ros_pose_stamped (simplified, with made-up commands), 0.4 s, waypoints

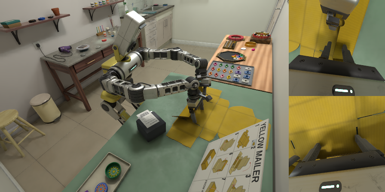R 615 -136 17, 28 -4 -96, -13 -99 0, 110. L 598 -14 45, 19 -41 -89, -96 11 -25, 35. Base. Camera 680 -802 672, -42 66 -62, 88 47 -10
right_pose: {position: {x: 0.6151, y: -0.1361, z: 0.0170}, orientation: {x: 0.987, y: -0.065, z: 0.144, w: 0.009}}
right_gripper: {position: 0.1099}
left_pose: {position: {x: 0.5976, y: -0.0142, z: 0.0449}, orientation: {x: 0.628, y: -0.742, z: 0.224, w: 0.065}}
left_gripper: {position: 0.0346}
base: {forward: 0.0000, left: 0.0000, turn_left: 0.000}

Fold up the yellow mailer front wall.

right_pose: {position: {x: 0.6130, y: -0.1364, z: 0.0040}, orientation: {x: 0.990, y: -0.057, z: 0.131, w: 0.008}}
right_gripper: {position: 0.1100}
left_pose: {position: {x: 0.6046, y: -0.0138, z: 0.0274}, orientation: {x: 0.633, y: -0.741, z: 0.217, w: 0.062}}
left_gripper: {position: 0.0343}
base: {forward: -0.0001, left: 0.0000, turn_left: 0.000}
